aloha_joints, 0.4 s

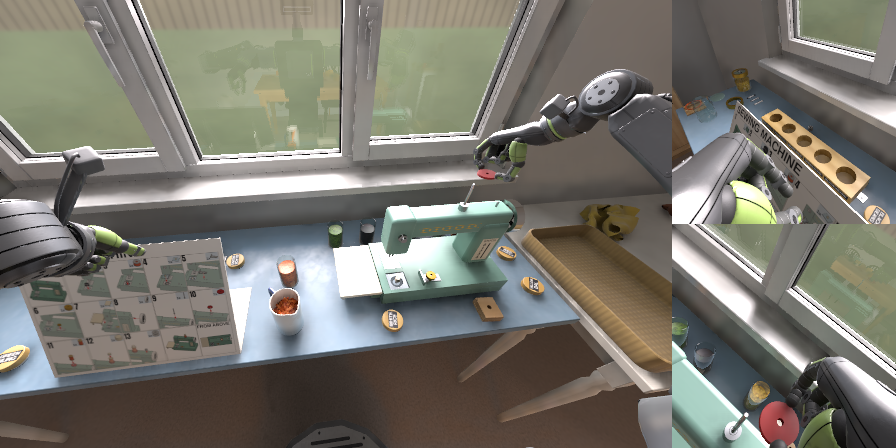R joints 95 65 -75 70 100 -75 -7, 555 -428 343, -5 16 -99, 96 26 -1, 21, tips 17 22 107, 17 71 108, 6 45 64, -10 43 57, -22 41 52. L joints 81 73 -64 139 54 -109 134, 420 324 321, 48 -17 -86, -34 -94 0, 2, tips 15 -34 124, 16 -60 125, 7 -43 74, -10 -40 66, -21 -39 59. Torso joints 421. Base. Camera 105 -10 637, 73 -8 -68, -11 -99 0
[1.409, 1.277, -1.110, 2.433, 0.934, -1.896, 2.330, 0.02, 0.015, -0.034, 0.124, 0.016, -0.060, 0.125, 0.007, -0.043, 0.074, -0.010, -0.040, 0.066, -0.021, -0.039, 0.059, 1.663, 1.141, -1.305, 1.222, 1.742, -1.305, -0.130, 0.22, 0.017, 0.022, 0.107, 0.017, 0.071, 0.108, 0.006, 0.045, 0.064, -0.010, 0.043, 0.057, -0.022, 0.041, 0.052, 0.421, 0.000, 0.000, 0.000]

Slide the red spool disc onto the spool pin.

[1.412, 1.271, -1.110, 2.436, 0.936, -1.903, 2.334, 0.02, 0.016, -0.034, 0.124, 0.016, -0.061, 0.125, 0.007, -0.043, 0.073, -0.010, -0.040, 0.066, -0.021, -0.039, 0.059, 1.630, 1.188, -1.296, 1.386, 1.735, -1.260, -0.009, 0.06, 0.017, 0.026, 0.105, 0.017, 0.066, 0.106, 0.006, 0.045, 0.064, -0.010, 0.043, 0.057, -0.021, 0.041, 0.052, 0.421, 0.000, 0.000, 0.000]
